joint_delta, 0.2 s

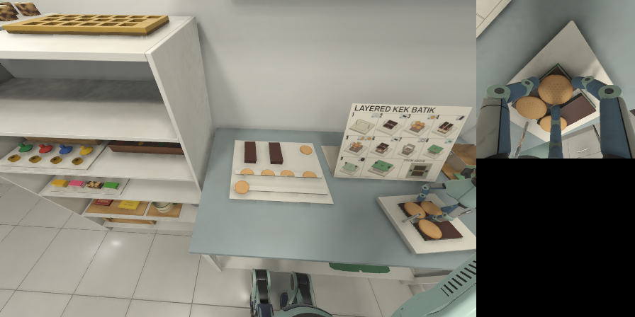R joints 53 33 81 11 59 95, 337 -451 864, 0 0 -100, -89 -46 0, 60, tips 0 -38 147, 33 19 147, -33 19 147. Torso joints 154. Base. Camera 59 216 1400, 64 5 -76, 8 -100 0

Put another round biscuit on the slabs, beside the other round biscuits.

R500500500500500500506t500496500i502501500m498501500 B500500500
